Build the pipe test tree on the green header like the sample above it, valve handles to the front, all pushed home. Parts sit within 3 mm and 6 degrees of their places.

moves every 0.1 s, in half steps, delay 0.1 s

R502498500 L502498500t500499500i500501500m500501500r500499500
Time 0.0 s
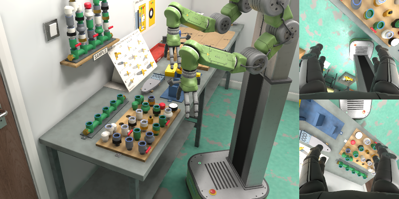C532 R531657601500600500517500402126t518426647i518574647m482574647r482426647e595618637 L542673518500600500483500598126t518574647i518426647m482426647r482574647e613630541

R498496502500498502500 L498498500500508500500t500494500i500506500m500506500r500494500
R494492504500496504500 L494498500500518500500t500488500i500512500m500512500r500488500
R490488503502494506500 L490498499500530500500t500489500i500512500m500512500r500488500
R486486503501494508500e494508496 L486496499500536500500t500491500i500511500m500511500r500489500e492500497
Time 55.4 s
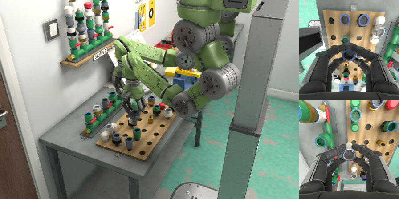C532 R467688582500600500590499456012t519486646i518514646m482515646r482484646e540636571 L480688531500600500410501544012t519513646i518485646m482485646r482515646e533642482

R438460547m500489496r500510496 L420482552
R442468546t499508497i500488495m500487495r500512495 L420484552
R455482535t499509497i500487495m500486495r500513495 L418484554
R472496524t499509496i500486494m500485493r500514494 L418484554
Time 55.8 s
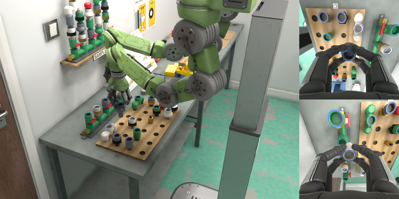C532 R454682592500600500590499456011t519486646i518514646m482514646r482485646e528627576 L463685542501600500410501544012t519513646i518485646m482485646r482515646e517638495

R487504509m500485494e488492505 L418484552e423482558
R498502502 L420484550
Rt500507497i500490496m500488495r500512496 L424484548
Rt500506498i500492497m500490496r500509497 L432486545
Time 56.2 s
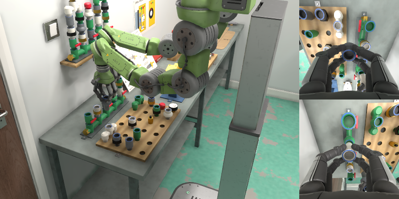C532 R451682594500600500590500456010t519487646i518513646m482514646r482485646e527626577 L445682553501600500410501544012t519513646i518485646m482485646r482515646e502633506

L449496534
L466502524
Rt499506498 L485504511
L496504504
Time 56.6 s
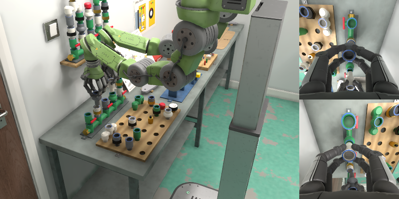C532 R451682594500600500590500456011t519486646i518513646m482514646r482484646e527627577 L435681560501600500410501544012t519513646i518485646m482485646r482515646e495628512

hold
hold
hold
R502500500
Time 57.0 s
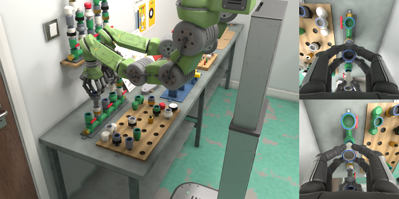C532 R451682594500600500590500456011t519486646i518513646m482514646r482484646e527627577 L435682560500600500410500544012t519513646i518485646m482485646r482515646e495629512

Rt500508497i501490496m501488495r501512495 L502500498t499490496i501517493m501518493r501482492
R502506500500498500500t500512495i501485494m501483493r501517493 L502506498500502500500t499485493i501524489m501525488r501475488
R504514498500496500500i501484493m501482492r501518492 L502514498500504500500t499484492i501525488m501526487r501474487
R504524498500496500500t499511495i501484493m501482492r501518492 L500522498500504500500i501525488m501526487r501474486
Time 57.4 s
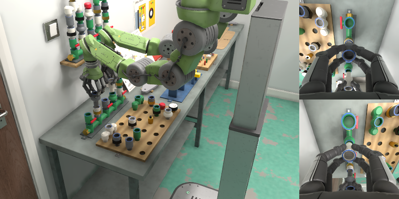C532 R451683594500600500590500457010t519487646i518513646m482513646r482486646e527627577 L435683560500600500411500545011t519512646i518486646m482485646r482515646e495629512

R502528498i501484493m501484493r501516493 L502530498i501524488m501526487r501474486
R502518500 L502532498
L502540498i500525488m500526488r500475488
L498542498
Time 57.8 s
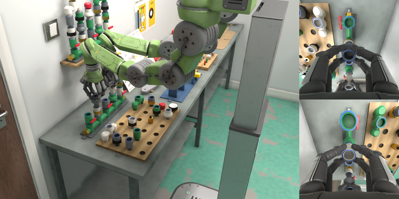C532 R452688594500600500591500459010t519487646i518513646m482513646r482486645e527629577 L435689560500600500411500546010t519512646i518486646m482485646r482515646e495631512

L500546498
R498502500 L500550498t499487494i500520491m500521491r500479490
R494508502t498512495i501482493m501482493r501517493 L500546498t499491496i500514495m500515495r500486494
R494520504t498513494i501480491m501480491r501520491 L500528496t499496499i500507499m500508499r500492498
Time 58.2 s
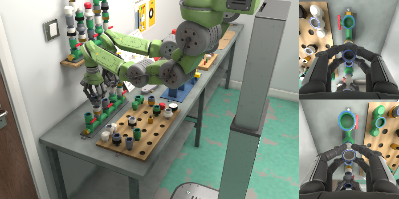C532 R452687593499600500591501458009t519488646i518513646m482513646r482486645e526629577 L435689560500600501411499546011t519512646i518485645m482485645r482514646e494630512

R494532504t499515493i501478489m501477489r501522489 L502508496498500500500
R496538502t499512495i501482492m501481491r501518492 L502504496
R504546498t499514494i500479490m500479490r500520491 L502502498t500495498i500509498m500509498r500491497
R506546498t499515493i500476489m500476489r500522490 Lt500494498i500510497m500511497r500490496
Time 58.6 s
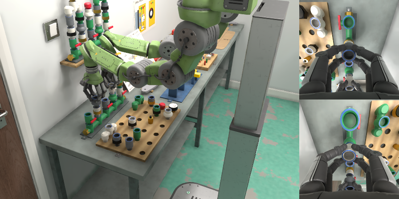C532 R451690594499600500591501458008t519489645i518514645m482513645r482487645e526629577 L435689560500600500411500546012t519513646i518485646m482485646r482515647e494631512

R506542500m500475489 Lt500492497i500510496m500511496r500487495
R506522500m500476489 Lt499490496m500511496r500484494
R506504500 L498502500t499489495i500510495m500512495r500483493
R504496500 L498498500t499489495i500512494m500514494r500482492
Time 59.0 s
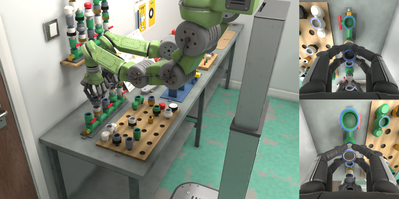C532 R451690594500600500591500459008t520489645i518513645m482513645r482487645e526629577 L435689560500600500411499546011t519513646i518486646m482485646r482516647e495631512

R502492500 L500496498t499489495i500515494m500517493
L502494496i500518492m500519492r500482492
R502492500 Lt499489495i500519492m500521491r500481492
Lt499488494i500520491m500522490r500480490
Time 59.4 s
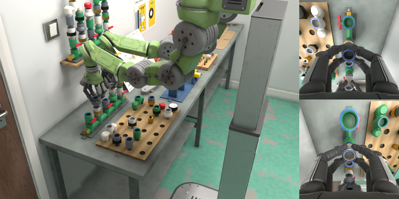C532 R451690594500600500591499459007t520489645i518513646m482513645r482487645e527629577 L435689560501600500411500546010t519512646i518486646m482485646r482514646e495631511

Lt499487494i500521491m500523490r500479490
R502494500t499511495i500481491m500482492r500517492 Lt499490495i500516493m500518492r500483492
R502496500t500504499i500493498m500494498r500506498 L500496498t500497499i500505498m500506498r500494498
R502498500t500499500i500501500m500501500r500499500 L500498498t500501500i500499500m500499500r500501500
R502500500t500499500i500501500m500501500 Lt500501500i500498500m500498500
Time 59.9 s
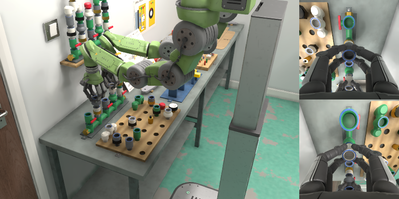C532 R451689594500600500591500458009t520488646i518514646m482514646r482486646e527629577 L435689560500600500411500546012t519513646i518485646m482484646r482516647e495631511

Rt500498500i500502500m500502500r500498500 Lt500502500i500498500m500498500r500502500
R502500500t500498500i500502500m500502500r500498500 Lt500502500i500498500m500498500r500502500
R502496500t499493500i500507500m500506500r500494500 L502494498t500507500i500494500m500495500r500505500
R504484500t499490500i500510500m500509500r500489500 L502484498t499508500i500491500m500492500r500507500
R504468498t499492501i500511500m500510500r500489501 L502468498t499507500i500494500m500492500
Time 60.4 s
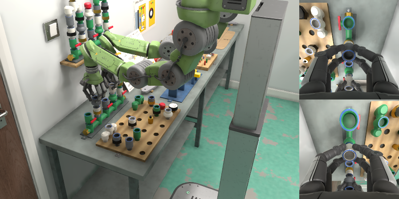C532 R451689594500600500591500458019t520483646i518518646m482518646r482482646e527629577 L435688560500600500411500546022t519518646i518481646m482480646r482520647e495631511

R505448492i500505500m500505500r500495501 L505448490m500497500r500503500
R505434480t499498501i500501501r500500501 L508434477m500501500
R510452447i500498500m500499500 L512442449m500502500
R515484411 L514460419
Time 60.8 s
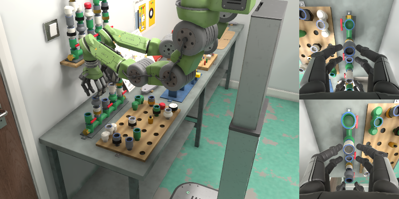C532 R452678592499600500591500458033t519476647i518525647m482525646r482475647e528626575 L435677557499600500411499546031t518524646i518476646m482475647r482524647e497628508

R518516391500502498500 L516482399
R518532389 L516496393
R518542391 L518504393498498498500
R518544393 L518506395
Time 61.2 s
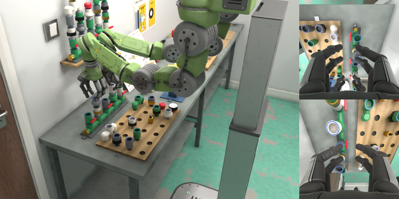C532 R455682570500600500591500458032t518476647i518524646m482524646r482476647e532631565 L438674537499600501411499546031t518524646i518476646m482476646r482524647e503632497

R520542395 L518506395
R520540395 L518504395e536504453
R520540395498502502500 L518502395e537498457
R518540393e510510479 L518504395e533504460
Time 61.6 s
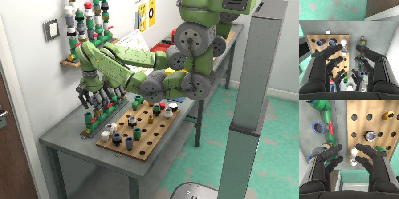C532 R458691548501600501591500457032t518476647i518524646m482524646r482476647e535636557 L441675515500600501411499545031t518524646i518476646m482476646r482524647e511634486

R520542393e503510460 L518506395e531504464
R518540395e499506458 L518504395e528500468
R517538407500500500500e497508462 L518502395498498500500e515496483
R514534421 L518502397
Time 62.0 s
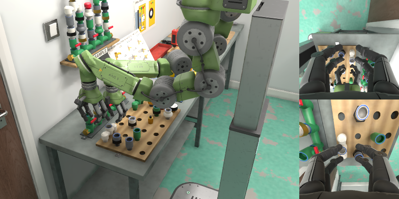C532 R461700526500600500590500457032t518476647i518524646m482524646r482476647e535637548 L444676493500600501411500545031t518524646i518476646m482476646r482524647e518634479

R510528445 L518502397
R509522467498502502500 L518502397
R505512484 L518502397
R504506494 L518502399
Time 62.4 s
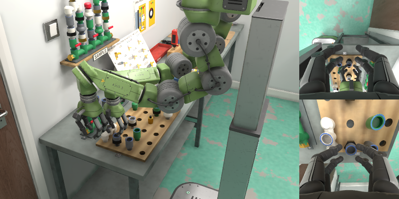C532 R463706515500600500590500456032t518476647i518524646m482524646r482476647e534638545 L447677471500600501410499545031t518524646i518476646m482476646r482524647e521636474

L517504405
R502500502 L514504415
L511508437
L509508461498498500500
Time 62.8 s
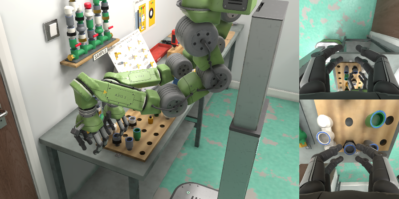C532 R463706515500600500590500456032t518476647i518524646m482524646r482476647e534638545 L450678452500600500410500545031t518524646i518476646m482476646r482524647e521638471

L505508482
L504504494
hold
hold
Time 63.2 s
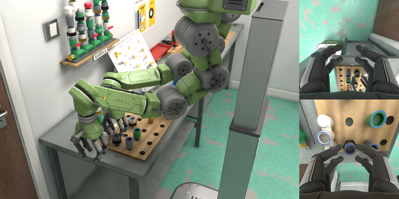C532 R463706515500600500590500456032t518476647i518524646m482524646r482476647e534638545 L450679449500600500410500544031t518524646i518476646m482476646r482524647e521639470

hold
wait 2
R504498502
hold
L504496502
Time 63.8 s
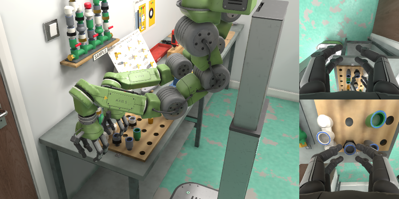C532 R463706515500600500590500456032t518476647i518524646m482524646r482476647e535638545 L450680449500600500410500544031t518524646i518476646m482476646r482524647e521639470

hold
hold
R506518500t500503500i500498500m500498501r500503500
R508534501t500506500i500495500m500496501r500505500
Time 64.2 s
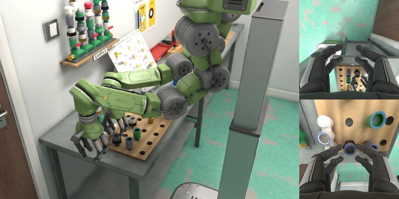C532 R463706515500600500590500456032t518476647i518524646m482524646r482476647e535638545 L451679449500600500410500544031t518524646i518476646m482476646r482524647e521639470

R508534501m500496500r500505500
R502520500t500506500i500495500m500494500r500505500
R502510500t500506500i500495500m500494500r500505500
Rt500506500i500495500m500495500r500505500
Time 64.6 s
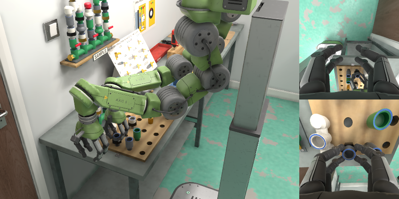C532 R464712515500600500590500456019t518483647i518519646m482519647r482482647e535639545 L450679449500600500410500544031t518524646i518476646m482476646r482524647e521639470

Rt500506500i500495500m500494500r500505500
R504500502t500502499i500498499m500496499r500503499
Rt500505497i500492497m500491496r500508497
Rt500509495i500487494m500485493r500514494 L502500504
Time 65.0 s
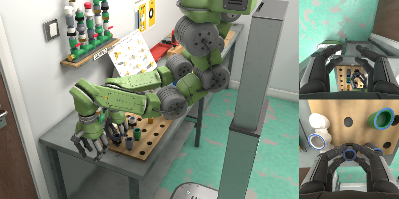C532 R464713515500600500590500456014t519486647i518516647m482517647r482484647e535640545 L451679449500600500410500544031t518524646i518476646m482476646r482524647e521639470

Rt500511495i500485494m500484493r500515493 L501502514
Ri500488495m500485494r500515494 L500506530
L498510552
R502496500t499508497 L499516572
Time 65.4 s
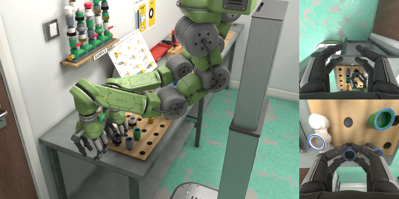C532 R464713515500600500590500456009t519488646i518514645m482515646r482485646e535640545 L450680453500600500410500544031t518524646i518476646m482476646r482524647e522639472

R502484500 L499520588
R502468502 L499524598
R501446508 L500524602
R501430518 L506524603502500500500
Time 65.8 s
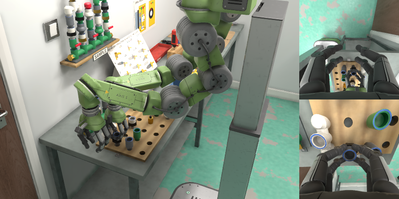C532 R464709515500600500590500456009t519488646i518514645m482515646r482485646e536639545 L449685471500600499410501544031t518524646i518476646m482476646r482524647e524641476

R501424544 L510524603
R499430570 L514524603
R499444590 L520524602
R496456600 L527524600
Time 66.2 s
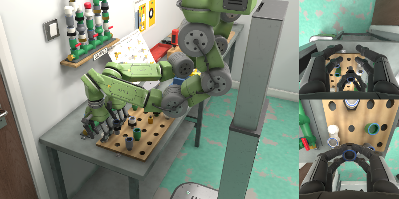C532 R463694525499600500590500456009t519488646i518514645m482515646r482485646e538637551 L451690492500600499410500544031t518524646i518476646m482476646r482524647e526642479

R496462604 L535526597
R496464604 L543526594
R498466604 L558526585
R498464604 L569524575
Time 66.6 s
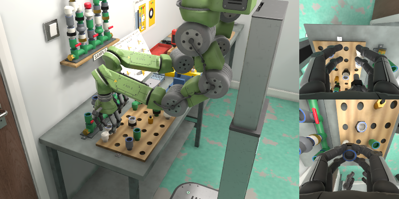C532 R462687546499600499590500456009t519488646i518514645m482515646r482485646e538636559 L458696512500600499410500544031t518524646i518476646m482476646r482524647e529643481

R498464602 L582524560
R498462602 L589524545
R498462602 L590524527
R496464602 L583524514
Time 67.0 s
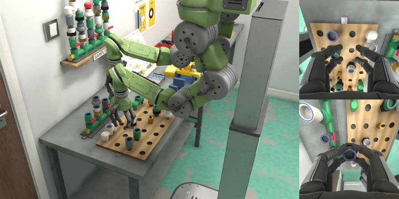C532 R462680568500600499590500456009t519488646i518514645m482515646r482485646e537632567 L475701523500600499410500544031t518524646i518476646m482476646r482524647e538644477

R496464602 L564522505
R496464602 L540518501
R496464600 L518512499
R496464600 L508508499
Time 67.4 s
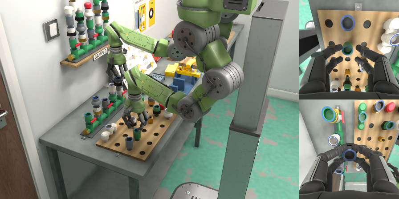C532 R461672589500600499590500456009t519488646i518514645m482515646r482485646e534626575 L486706525500600500410500544031t518524646i518476646m482476646r482524647e543645472

R497468594
R498476584
R499490560
R501502538
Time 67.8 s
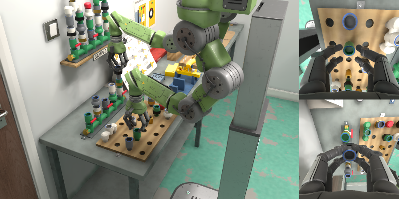C532 R460667608500600499590500456009t519488646i518514645m482515646r482485646e531621583 L487706525500600500410500544031t518524646i518476646m482476646r482524647e543645472

R503506516
R502504504
hold
R502500498
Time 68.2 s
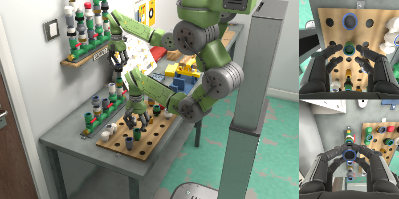C532 R460668611500600500590500456009t519488646i518514645m482515646r482485646e531621584 L487706525500600500410500544031t518524646i518476646m482476646r482524647e543645472

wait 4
L502500498
hold
Ri501489496m501485494
Ri501489496m501485494
Ri501489496m501485494
Ri501489496m501485494 L502502498t500498500i500502500m500503500r500497500
Ri501489496m501485494 L502518500t500496500i500504500m500505500r500495500
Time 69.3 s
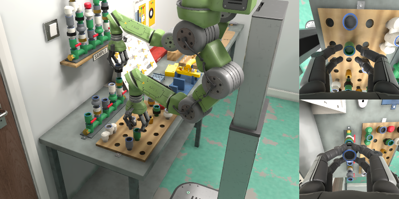C532 R460669611500600500590500456009t519488646i518514645m482515646r482485646e531621584 L487707524500600500410500544031t518523646i518476646m482477646r482523647e544645472

Ri501489496m501485494r501515493 L500534500r500495500
L500536500t500496500i500504500m500505500r500495500
L502524500t500496500i500504500m500505500r500495500
L502510498t500496500i500504500m500505500r500495500
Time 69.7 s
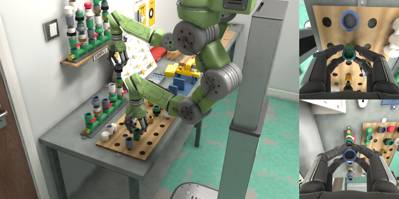C532 R460669611500600500590500456009t519488646i518514646m482515646r482486646e531621584 L487713525500600500410500544021t518518646i518481646m482482647r482517647e543647472

L502502498t500496501i500504501m500505500r500495500
Lt500499501i500504501m500500499r500499500
Ri501489496m501485494r501514494 Lt500499499i500502499m500503498r500496498
Lt500495497i500507496m500509496r500490496
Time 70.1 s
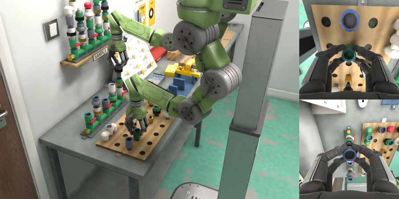C532 R460668611500600500590500456009t519488646i518514646m482515646r482486646e531621584 L487713524500600500410500544017t518516647i518483647m482484646r482516647e543647472

Lt500493496i500509495m500512496r500488495
Lr500489496
Lt500494498i500509497m500510497
hold
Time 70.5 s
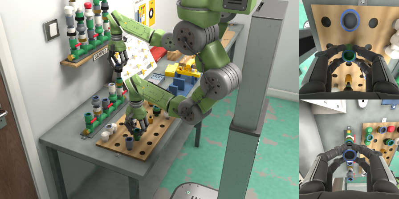C532 R460669611500600500590500456009t519488646i518514646m482515646r482486646e531621584 L487713525500600500410500544015t519515646i518484645m482486646r482514646e543647472

L502496498
L502486500
L500470502
L493450508
